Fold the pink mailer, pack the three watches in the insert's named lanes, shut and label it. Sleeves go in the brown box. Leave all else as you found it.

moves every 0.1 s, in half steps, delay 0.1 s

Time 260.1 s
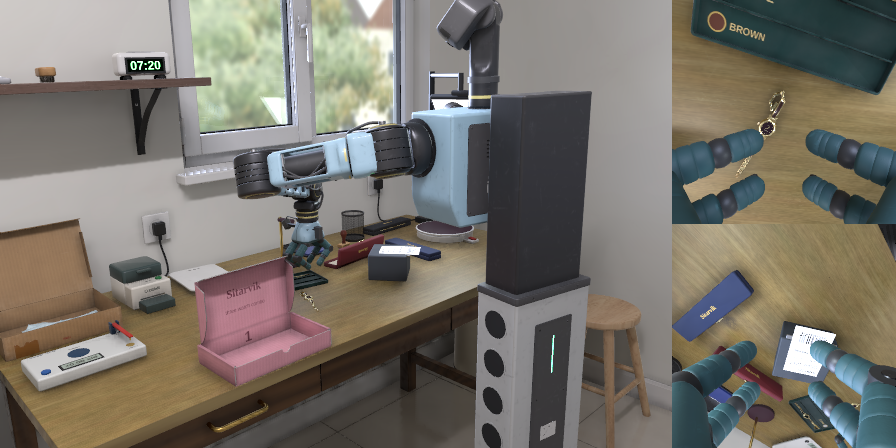C514 R570582681479597507502508400039t519472631i519527631m481528631r481472631e656546674 L479624632499600501571500571026t519521609i519479609m481479609r481521609e458548561

L518538423499560498500
L513546446497540499500
L510542469
L506530485
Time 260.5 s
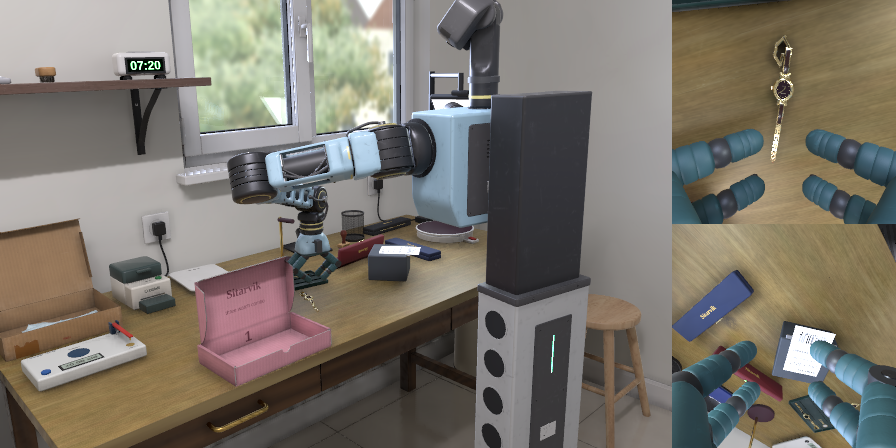C514 R570582681479597508502508400039t519472631i519527631m481528631r481472631e656546674 L482630618499600500592500540026t519521609i519479609m481479609r481521609e458548551

hold
hold
hold
hold
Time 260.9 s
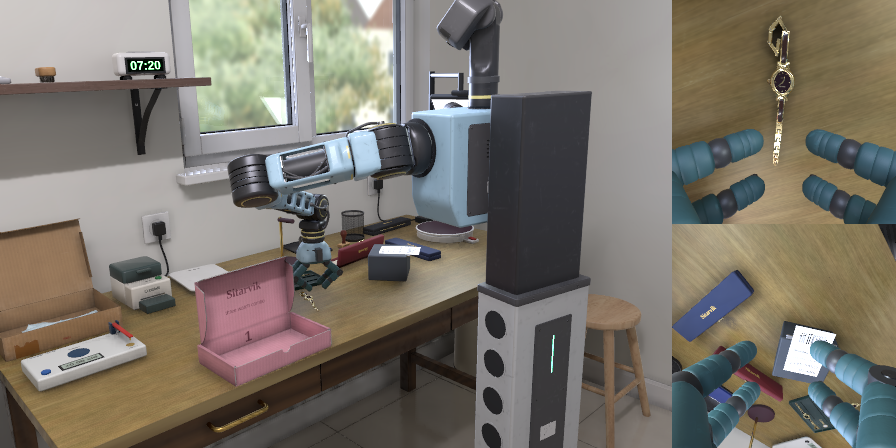C514 R570582681479597508502508400039t519472631i519527631m481528631r481472631e656546674 L483633617500600500592501538026t519521609i519479609m481479609r481521609e458549551

L497518495500508500500t500499499i500501499m500501499r500499499
L494540494500514500500t500499500i500501500m500501500r500499500
L493556492500516500500t500499500
L496558493502512499500
L498542497
